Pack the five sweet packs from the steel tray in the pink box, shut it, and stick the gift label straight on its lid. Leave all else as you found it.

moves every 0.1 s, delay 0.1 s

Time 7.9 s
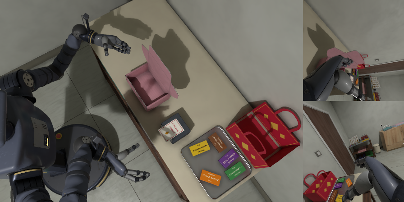C571 R489729268587543525533487406096t515488623i521606624m504606625r487607622l472604602e440674213 L459743394553485417419464454096t515512623i521394624m504394625r487393622l472396602e363799393

hold
L499497499505500499500
L498492497513501498500
L496487494521502496500
L495484492528503494500
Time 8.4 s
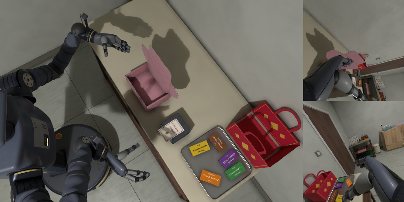C571 R489729268587543525533487406096t515488623i521606624m504606625r487607622l472604602e440674213 L458740393552499414417476450096t515512623i521394624m504394625r487393622l472396602e363796397

L494482491532503494500
L493481490533503494500
L493481490533503494500
L494481490533502494500
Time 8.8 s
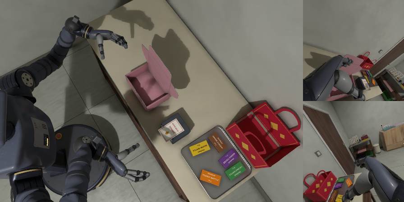C571 R489729268587543525533487406096t515488623i521606624m504606625r487607622l472604602e440674213 L455734389550536421414510450096t515512623i521394624m504394625r487393622l472396602e364786408

L494482489533503494500
L494482488532503494500
L493482488532503493500
L493483488531503494500e502474516
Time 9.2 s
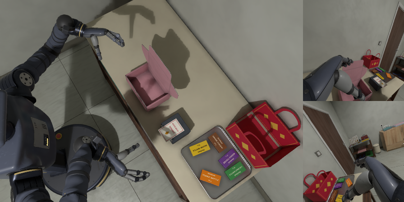C571 R489729268587543525533487406096t515488623i521606624m504606625r487607622l472604602e440674213 L452727385552565445414539467096t515512623i521394624m504394625r487393622l472396602e364773417

L494486490527502495500
L496490492521502496500
L498494495513501497500
hold
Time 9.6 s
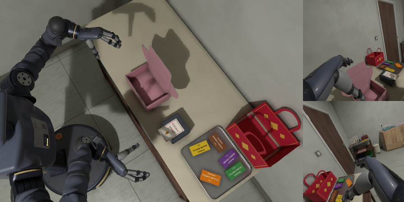C571 R489729268587543525533487406096t515488623i521606624m504606625r487607622l472604602e440674213 L450723382555577467417553484096t515512623i521394624m504394625r487393622l472396602e364764421

L499499500
hold
hold
B502500496
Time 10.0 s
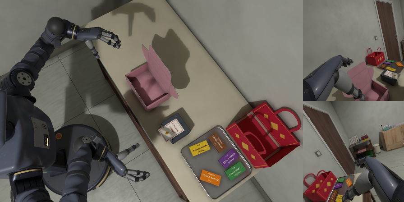C571 R489729268587543525533487406096t515488623i521606624m504606625r487607622l472604602e440674213 L450723382555577467417553484096t515512623i521394624m504394625r487393622l472396602e364764421

B508500485
B516500470
R503501499 L504501499 B523499456
R503502498 L505501498 B529499445
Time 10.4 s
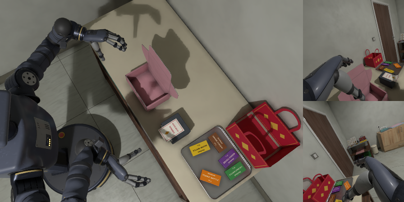C571 R493729258589543518525487404096t515488623i521606624m504606625r487607622l472604602e440674208 L463723376553576463416553491096t515512623i521394624m504394625r487393622l472396602e381764421

B534498437
L501500499501501500500 B537498431
B538497428
L500500499500500500500 B538497429
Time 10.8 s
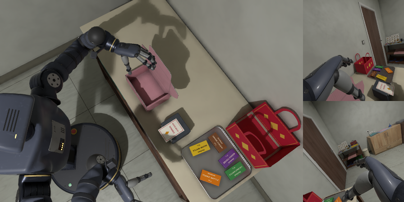C571 R499729233590543499505487401096t515488623i521606624m504606625r487607622l472604602e437674194 L495723354543577453416553509096t515512623i521394624m504394625r487393622l472396602e424764416

R500500498 B536498434
B533498441
B528498449
R499499501 B521499461
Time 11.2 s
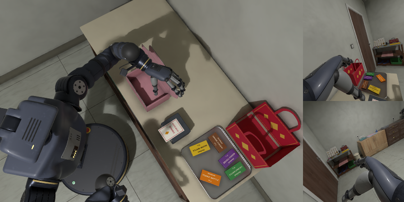C571 R501729211589543484488487401096t515488623i521606624m504606625r487607622l472604602e433674185 L518723331535577446418553523096t515512623i521394624m504394625r487393622l472396602e453764406

L498499501 B513499476
R498499503 B506500490
R498498503 L497499503 B502500504
B503500517
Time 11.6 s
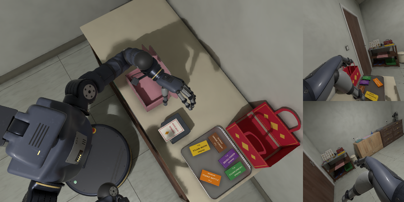C571 R502729204588543479483488402096t515488623i521606624m504606625r487607622l472604602e432674181 L524723322532577444420553528096t515512623i521394624m504394625r487393622l472396602e469764399

B507500529
R502501501 L502500501 B510500541
B512500552
R501500502 B514500561
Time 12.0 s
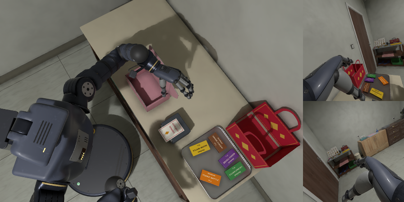C571 R515729216590543489494488401096t515488623i521606624m504606625r487607622l472604602e448674185 L523723337538577448417553518096t515512623i521394624m504394625r487393622l472396602e459764406

L499500502500499500500 B516501568
B517501573
B517501576
L500500500 B518501576
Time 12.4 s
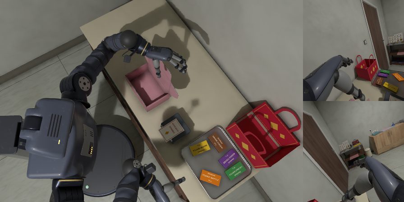C571 R534729243590543509515488402096t515488623i521606624m504606625r487607622l472604602e476674199 L517723363548577458415553499096t515512623i521394624m504394625r487393622l472396602e439764417

B518501575
B517501572
R500500500 B515501566
B513501558
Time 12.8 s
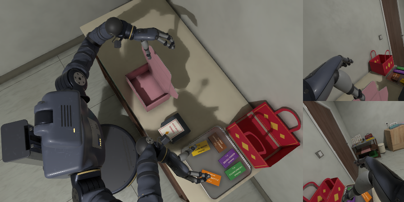C571 R548729274586543528536487408096t515488623i521606624m504606625r487607622l472604602e501674218 L505723387556577469417553481096t515512623i521394624m504394625r487393622l472396602e418764423

B511501548
B509500536
L500500498 B506500524
R500500498 L501500498 B503500512
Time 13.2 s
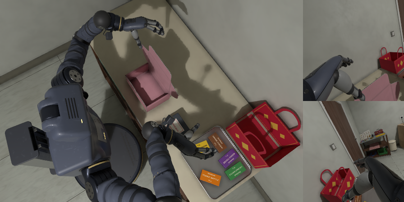C571 R552729291582543537547487412096t515488623i521606624m504606625r487607622l472604602e512674230 L497723398559577476420553472096t515512623i521394624m504394625r487393622l472396602e406764424

R499499497 L501499498500501500500
hold
R500500499
hold
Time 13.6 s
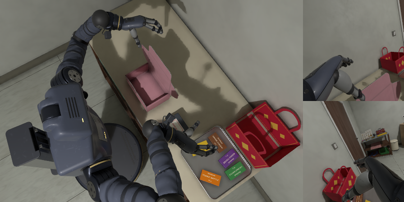C571 R552729291582543538547487413096t515488623i521606624m504606625r487607622l472604602e512674230 L496723398559577476420553472096t515512623i521394624m504394625r487393622l472396602e405764424

hold
hold
hold
hold
Rr500497501
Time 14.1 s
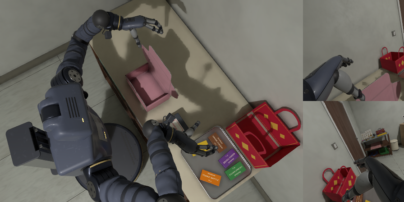C571 R552729291582543538547487413096t515488623i521606624m504606625r487607622l472604602e512674230 L496723398559577476420553472096t515512623i521394624m504394625r487393622l472396602e405764424

Ri501500500m501500500r500476499l501488505
Ri502500500m502500500r501442481l504457504
Ri502500500r502441455l507438480
Rr502464451l505452456
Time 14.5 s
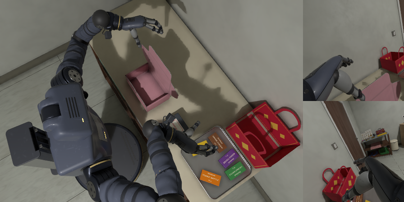C571 R552729291582543538547487413096t515488623i523605624m506606625r489549601l476558604e512674230 L496723398559577476420553472096t515512623i521394624m504394625r487393622l472396602e405764424

Rr501491469l502480458
Rl500499477
Rr501500498l501500495
Rr501500498l501500498
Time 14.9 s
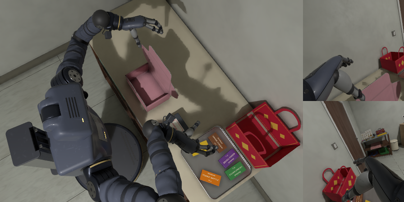C571 R552729291582543538547487413096t515488623i523606624m506606625r490540570l479538562e512674230 L496723398559577476420553472096t515512623i521394624m504394625r487393622l472396602e405764424

R500501500500500501500l501500498
R500503502501500502500r500500498l500500498
R499506504501499504500r500500498l500501499
R498508505501499506500
R497511506502499508500e508509498
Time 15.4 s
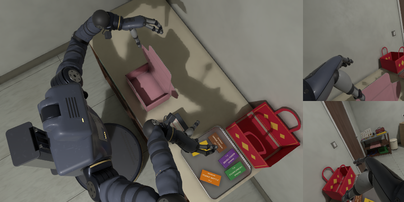C571 R552731293580546539548490413096t515488623i523606624m506606625r490540567l479539560e513675230 L496723398559577476420553472096t515512623i521394624m504394625r487393622l472396602e405764424

R497514508503498509500r500500499e510512497
R496516510504498511500e510513497
R495517512504498514500e511514497
R493518513505497516500e511516496
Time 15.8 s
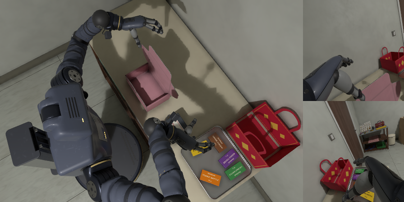C571 R550738297571556543551502414096t515488623i523606624m506606625r490540566l479539560e518680229 L496723398559577476420553472096t515512623i521394624m504394625r487393622l472396602e405764424

R491519515506497517500e512517495
R488519516507496518500e512520495
R487518518508496520500e513522493
R485517519510496521500e513524492
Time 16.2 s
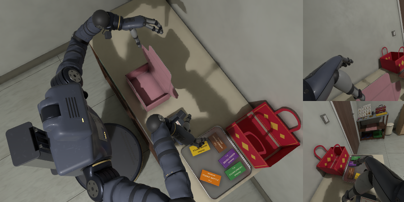C571 R545746304552568552551524418096t515488623i523606624m506606625r490540566l479539560e523689227 L496723398559577476420553472096t515512623i521394624m504394625r487393622l472396602e405764424

R483515520511495522500e512526491
R482511520512495523500e511528490
R482506521514495525500e510530489
R482500521516496525500e509532487
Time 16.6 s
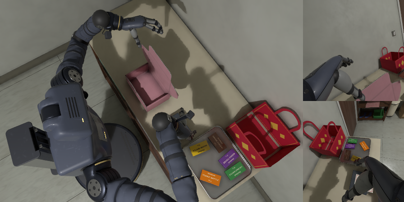C571 R536752314524570567543554428096t515488623i523606624m506606625r490540566l479539560e528701223 L496723398559577476420553472096t515512623i521394624m504394625r487393622l472396602e405764424

R484494521519496525500e507534486
R487488519521496526500e504533484
R492480516522498526500e502533482
R497473513524499525500e500534482
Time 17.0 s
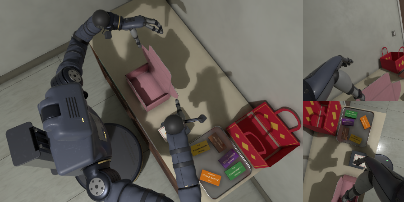C571 R529748323496552585518584450096t515488623i523606624m506606625r490540566l479539560e531715217 L496723398559577476420553472096t515512623i521394624m504394625r487393622l472396602e405764424

R500467511527500525500e498536481
R498463510529500527500e496533482
R494463511529499529500e495525485
R495462511528500529500e496520489
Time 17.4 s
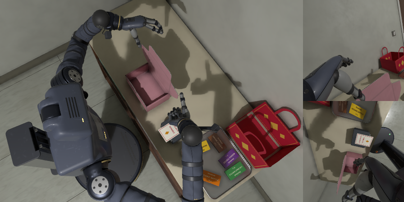C571 R527732329483510598481597487096t515488623i523606624m506606625r490540566l479539560e529728210 L497723398559577476420553472096t515512623i521394624m504394625r487393622l472396602e405764424

R503459508528502529500e496519491
R513458504528506529500e495517491
R520461499526511530500e494517490
R515472497520514528500e492511486
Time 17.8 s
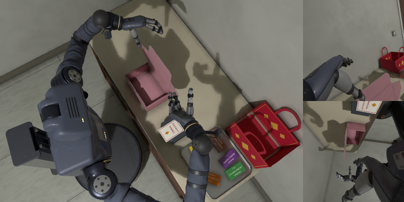C571 R531712332496464593442577528096t515488623i523606624m506606625r490540566l479539560e527735206 L496723398559577476420553472096t515512623i521394624m504394625r487393622l472396602e405764424

R503486497513514525500e491503485
R495495497509514523500e491499485
R493501495507514523500e491497486
R495504491506514523500
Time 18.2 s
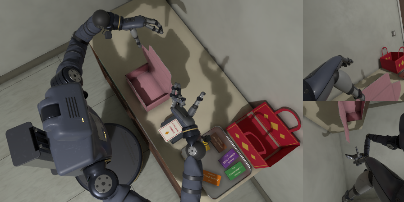C571 R533706330532452582428544554096t515488623i523606624m506606625r490540566l479539560e523735200 L496723398559577476420553472096t515512623i521394624m504394625r487393622l472396602e405764424

R498506487507514524500
R506505484508516525500
R524496485507517523500e496500496
R539486489506516518500e502501503
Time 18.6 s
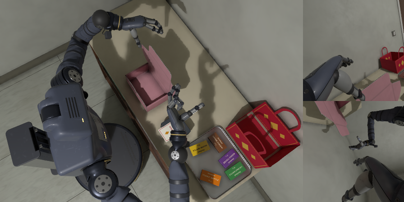C571 R535708324562461568431515571096t515488623i523606624m506606625r490540566l479539560e520734196 L496723398559577476420553472096t515512623i521394624m504394625r487393622l472396602e405764424

R545483491505514514500e505503508
R543483491504512514500e506504509
R539487490502511515500e506504508
R534491490501509515500e505502507
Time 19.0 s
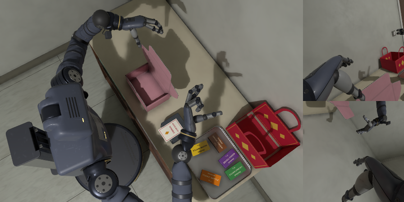C571 R556702318585477548449491586096t515488623i523606624m506606625r490540566l479539560e522735199 L497723398559577476420553472096t515512623i521394624m504394625r487393622l472396602e405764424

R530493490500507515500e505502508
R526496490499505515500e505505509
R521498492499503516500e505505508
R517499493499501516500e505503509
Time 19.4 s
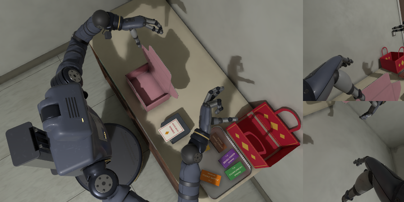C571 R569700314592498540461482590096t515488623i523606624m506606625r490540566l479539560e524737202 L496723398559577476420553472096t515512623i521394624m504394625r487393622l472396602e405764424

R511499494499498515500e504504507
R507499496499496514500e504504507
R503499497499494513500e504503508
R499498497499492512500e503503506
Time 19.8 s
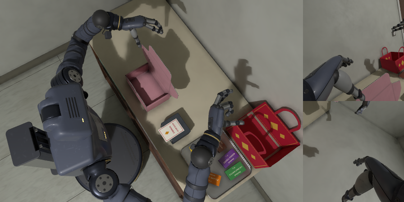C571 R574700312588519543462475589096t515488623i523606624m506606625r490540566l479539560e526738205 L496723398559577476420553472096t515512623i521394624m504394625r487393622l472396602e405764424

R496496497500491511500e503504506
R493494498500489511500e504504508
R491493498501488510500e503502506
R489492497502488508500e502503505
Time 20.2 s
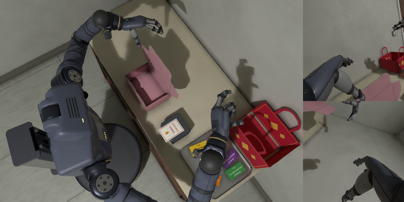C571 R571699311576533556454468583096t515488623i523606624m506606625r490540566l479539560e527740208 L496723398559577476420553472096t515512623i521394624m504394625r487393622l472396602e405764424

R487494496502487508500
R489510494497488510500
R494536491488492513500e498510499
R498555489482498515500e497513498
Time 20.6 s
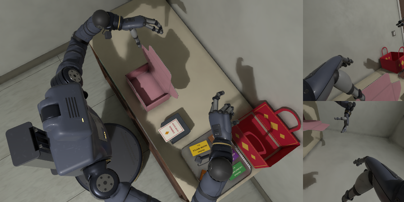C571 R565702309560544567445463575096t515488623i523606624m506606625r490540566l479539560e527743208 L496723398559577476420553472096t515512623i521394624m504394625r487393622l472396602e405764424

R499560487480501515500e496511496
R498557485480503513500e495509494
R497551483481503512500e495508494
R496545482483503511500e496507496
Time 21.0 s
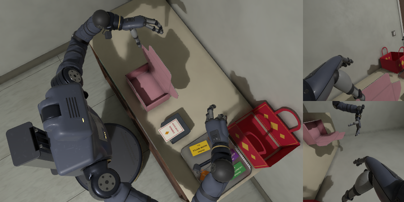C571 R564728302549573549453475585096t515488623i523606624m506606625r490540566l479539560e525747206 L497723398559577476420553472096t515512623i521394624m504394625r487393622l472396602e405764424

R496539483484503510500e496506496
R496534484486503509500e497505497
R496528485488503507500e497504497
R496523487489503506500e498504498
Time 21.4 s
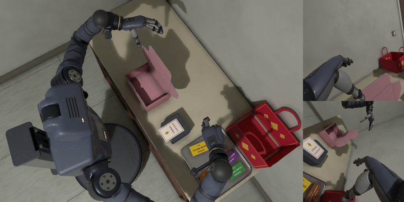C571 R562746294539588529459488591096t515488623i523606624m506606625r490540566l479539560e523750204 L496723398559577476420553472096t515512623i521394624m504394625r487393622l472396602e405764424

R496518489491502505500e498503498
R496514491494502504500e498503498
R497510494496501503500
R499505497497500501500
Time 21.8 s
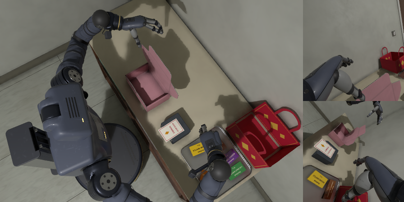C571 R560753289533593517463496593096t515488623i523606624m506606625r490540566l479539560e523751203 L496723398559577476420553472096t515512623i521394624m504394625r487393622l472396602e405764424

R500502499
hold
hold
hold
R499503500t500507501i500489501m500492500 L491504506
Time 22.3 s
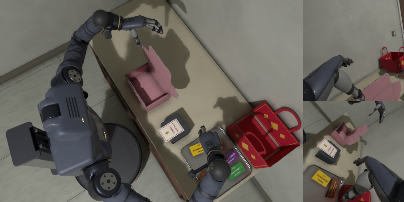C571 R560754289533593515463498593096t515488623i523606624m506606625r490540566l479539560e523751203 L496723398559577476420553472096t515512623i521394624m504394625r487393622l472396602e405764424

R499507500t500512501i500485501m500488500 L481508514499501501500
R499511500t500512501i500487500m500488500 L471514523498503503500
R500513500t500512500i501496500m500488500 L463518531498504504500
R500517500t500506500i501495500m500495500 L461521536497504504500e487526482
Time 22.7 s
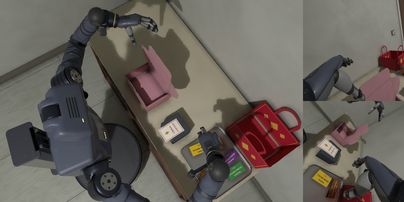C571 R560758289533593516463498593076t515500624i523590625m506594625r490540566l479539560e521753202 L487727406557578473418551473096t515512623i521394624m504394625r487393622l472396602e397773419

R500520499t500505500i500496500m500495500 L463522540497505505500e491520485
R501523500t500505500 L467522544497506506500e492509492
R500525500t501515500i499494500m500493499r500500498l500500498 L471523547496506507500
R499526500t500504500i500498500m500498500r500501499l500500499 L476523550495507508500
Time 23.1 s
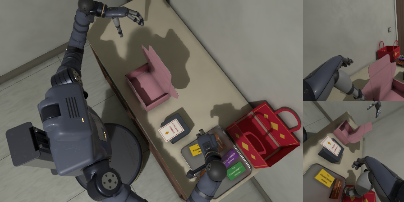C571 R560767289533593515463498593063t515508624i524586625m506587625r490540566l479539560e518756200 L471737424549580465413544477096t515512623i521394624m504394625r487393622l472396602e394778414

R500526500t500496500i500501500m500501500r500501500l500500501 L481523552495508509500
R500524500l500500501 L487522554495509509500
R500521500 L492522554495509509500
R500516500 L496519548496508508500
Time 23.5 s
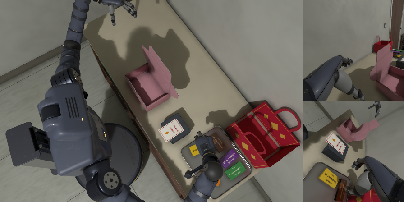C571 R560778289533593516463498593063t515508625i523586625m506586625r490541566l478539560e516760198 L463747446533581452406530486096t515512623i521394624m504394625r487393622l472396602e392767421

R501512499 L499516542496506507500
R500509499 L501514537497505506500
R500507500 L501511530498504505500
R500505500 L501507521499503504500
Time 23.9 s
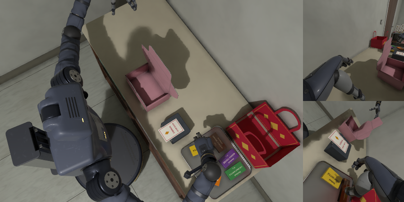C571 R560783289533593515463498593064t515507624i523586625m506587625r490541566l478539560e515761197 L462754464520581444402520494096t515512623i521394624m504394625r487393622l472396602e400752428

R500503500 L501503510
L500501502500500501500
L500500499
hold
